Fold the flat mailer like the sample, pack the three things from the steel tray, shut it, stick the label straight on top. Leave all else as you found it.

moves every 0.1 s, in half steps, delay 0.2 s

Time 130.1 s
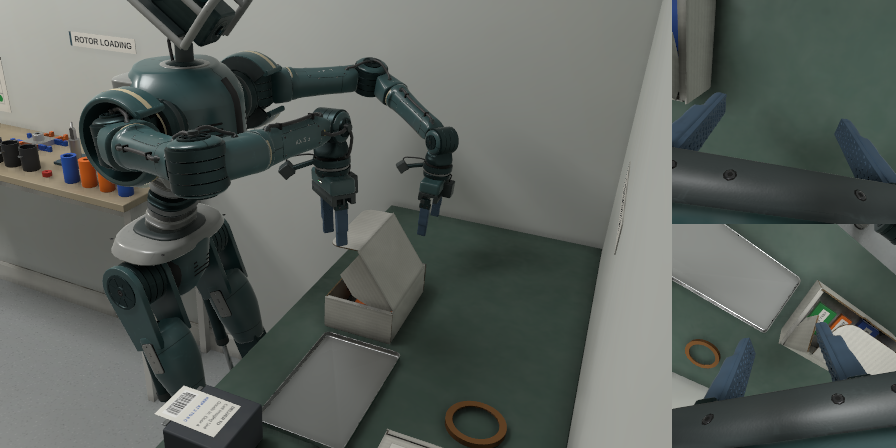C526 R508638516508599493457510590062e458582461 L566668593494600502539500592110e527592651

R522502554497464497500e536494539 L538496474501500504500
R522504554497464497500e535496540 L535498477
R521504552496466499500e532496539 L521498486
R520502555498464499500 L507498496
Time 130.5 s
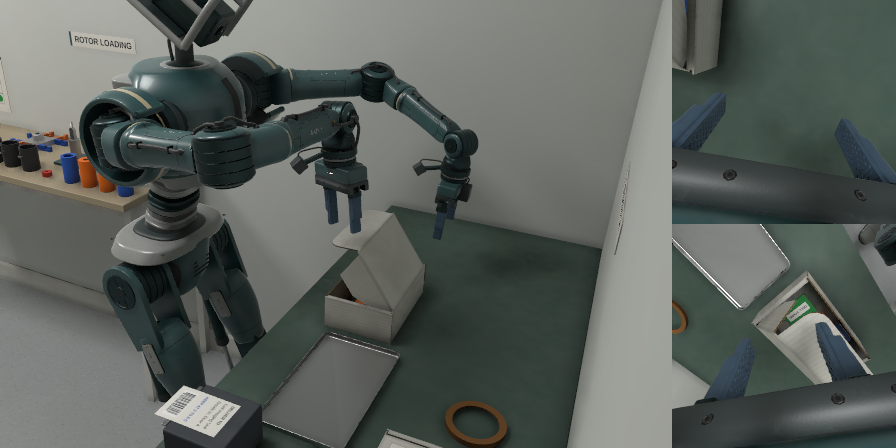C526 R513639528511599492434514574062e466581470 L574667588492600503539500592110e530593640

R521502556498464499500
R522502554496464499500 L500500500
R521502552496464499500
R519504551498466499500
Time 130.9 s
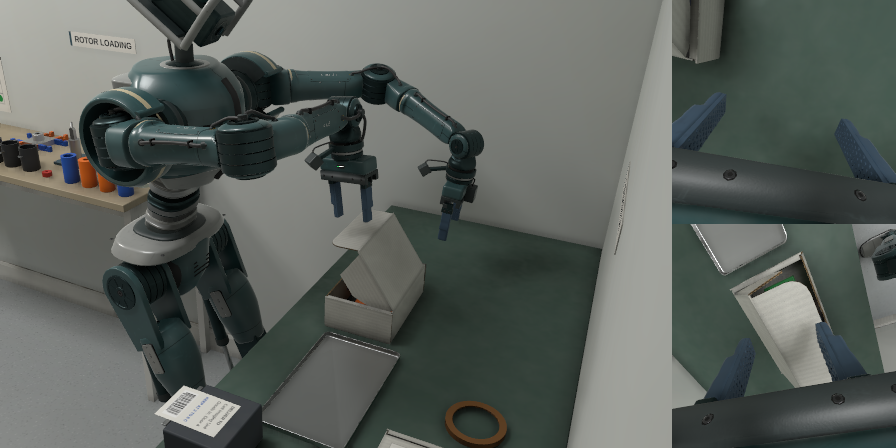C526 R517639539513599492419515556062e471581477 L575667587492600503539500592110e530593639

R511502532499480498500
hold
hold
hold
